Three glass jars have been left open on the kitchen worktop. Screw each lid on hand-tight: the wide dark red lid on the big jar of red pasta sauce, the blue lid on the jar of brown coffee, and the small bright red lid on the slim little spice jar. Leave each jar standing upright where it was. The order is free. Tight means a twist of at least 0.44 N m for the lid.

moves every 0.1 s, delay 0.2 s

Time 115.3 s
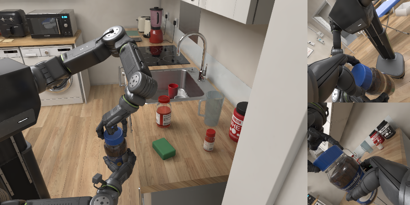C530 R465636391459500591591500541080t512493604i517584605m503587605r490588602l477583588e389624334 L465613392499600500597501524056t501494603i523426606m509423606r492464547l482465543e461554461

Rr499500500l499503497 Lt512463493
Rr500498501
hold
Rl499503498 Lt507462491m499519496
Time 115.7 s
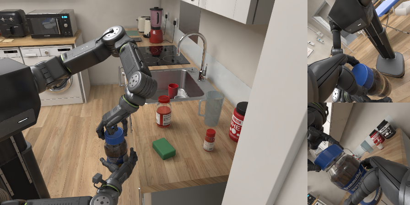C530 R465636391459500591591500541080t512485601i518594602m503595602r489596599l477591583e389624334 L465613392499600500597501524058t509495604i522426606m507424605r492464547l482465543e461554461

R497500500
hold
R502500490l500500499 L500498508500495500500
R510498474l500499500 L502498521500488500500
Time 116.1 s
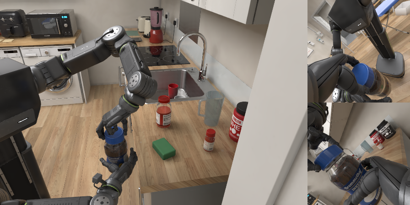C530 R465637391459500591591500541080t512484601i518594602m503595602r490595600l476593582e389624334 L465613392499600500597501524058t512495604i521425606m507424605r492464547l482465543e461554461

R513496464500505500500 L505499534500482500500
R509497463500512500500 L507499543500478500500
R501497465500518500500l500500501 L506499544501476500500t505462491i497519498m499519496
R492498465500522500500 L505498543501476500500
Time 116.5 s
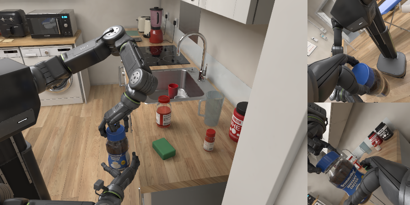C530 R469636383462500593593500538080t512484601i518594602m503595602r490595600l476593582e390621334 L466614399499600500593501537058t513495604i521425606m507424605r492464547l482465543e459557474

R483498468500524500500 L505498543501476500500
R477498472501524500500 L506499544500476500500
R473498476501524500500e441525470 L507499545500476500500
R471497479501524500500 L507500546501476500500
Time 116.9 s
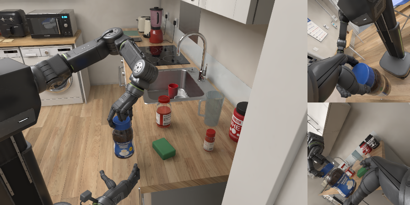C530 R468636373483501599599500517080t512484601i518594602m503595603r490595600l476593582e379627323 L469614412499600500581501559058t515495605i520425605m506425605r492464547l482465543e454562488

R473497483500520500500e462513485 L506499540501479500500t501462492e476536532
R479497488501515499500e465508487 L504499528501484500500e482522521
R485499492501510499500e478504493 L501498515501490500500e488501511
R489500493501508500500e483504494 L500499510501494500500e489475506
